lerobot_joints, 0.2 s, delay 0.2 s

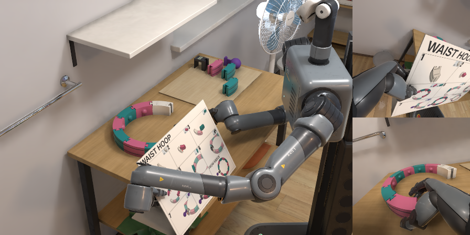R joints -17 12 -29 120 -30 -48 99, 512 -129 38, 54 52 -67, 71 -70 3, 63, tips 17 6 124, 27 86 125, 6 87 125, -16 87 121. L joints 45 48 -15 60 97 -104 13, 581 301 148, -67 -55 -50, -74 44 51, 0, tips 17 -39 124, 24 -52 125, 6 -53 124, -13 -54 121. Torso joints 613. Camera 510 1409 1205, 1 -82 -57, -100 0 -2
{"right_j1.pos": -17.5, "right_j2.pos": 12.3, "right_j3.pos": -29.4, "right_j4.pos": 119.8, "right_j5.pos": -29.6, "right_j6.pos": -48.0, "right_j7.pos": 98.5, "right_grip.pos": 66, "right_thumb_x.pos": 17.0, "right_thumb_y.pos": 6.4, "right_thumb_z.pos": 123.8, "right_index_x.pos": 27.1, "right_index_y.pos": 86.1, "right_index_z.pos": 125.2, "right_middle_x.pos": 5.6, "right_middle_y.pos": 86.5, "right_middle_z.pos": 124.9, "right_ring_x.pos": -16.1, "right_ring_y.pos": 86.5, "right_ring_z.pos": 121.2, "left_j1.pos": 45.2, "left_j2.pos": 47.8, "left_j3.pos": -14.8, "left_j4.pos": 60.4, "left_j5.pos": 96.9, "left_j6.pos": -103.8, "left_j7.pos": 13.2, "left_grip.pos": 0, "left_thumb_x.pos": 17.3, "left_thumb_y.pos": -39.1, "left_thumb_z.pos": 123.7, "left_index_x.pos": 23.9, "left_index_y.pos": -52.0, "left_index_z.pos": 125.4, "left_middle_x.pos": 5.6, "left_middle_y.pos": -53.1, "left_middle_z.pos": 124.1, "left_ring_x.pos": -13.2, "left_ring_y.pos": -53.9, "left_ring_z.pos": 120.9, "t1.pos": 613.1}

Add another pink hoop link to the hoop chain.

{"right_j1.pos": -15.6, "right_j2.pos": 12.5, "right_j3.pos": -29.5, "right_j4.pos": 125.7, "right_j5.pos": -26.1, "right_j6.pos": -55.1, "right_j7.pos": 95.0, "right_grip.pos": 66, "right_thumb_x.pos": 17.1, "right_thumb_y.pos": 6.9, "right_thumb_z.pos": 123.8, "right_index_x.pos": 27.0, "right_index_y.pos": 86.4, "right_index_z.pos": 125.2, "right_middle_x.pos": 5.6, "right_middle_y.pos": 86.9, "right_middle_z.pos": 125.0, "right_ring_x.pos": -16.0, "right_ring_y.pos": 85.9, "right_ring_z.pos": 121.2, "left_j1.pos": 45.2, "left_j2.pos": 47.8, "left_j3.pos": -14.9, "left_j4.pos": 60.4, "left_j5.pos": 96.9, "left_j6.pos": -103.9, "left_j7.pos": 13.3, "left_grip.pos": 0, "left_thumb_x.pos": 24.1, "left_thumb_y.pos": -71.1, "left_thumb_z.pos": 107.7, "left_index_x.pos": 21.9, "left_index_y.pos": -30.0, "left_index_z.pos": 115.0, "left_middle_x.pos": 5.6, "left_middle_y.pos": -45.3, "left_middle_z.pos": 120.2, "left_ring_x.pos": -14.2, "left_ring_y.pos": -50.7, "left_ring_z.pos": 119.7, "t1.pos": 613.2}
